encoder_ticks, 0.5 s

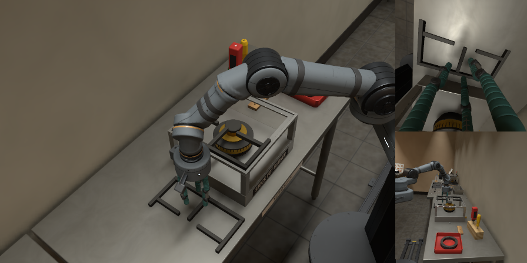R joints -24 21 66 72 -13 48 60, 663 85 74, 0 0 -100, 94 34 0, 51. Torso joints 858. Base. Camera 609 791 1087, 3 -69 -72, -100 3 -7
1776,2290,2800,2868,1906,2598,2729,51,858,0,0,2048

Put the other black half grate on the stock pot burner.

1774,2293,2837,2858,1914,2560,2740,51,859,0,0,2048
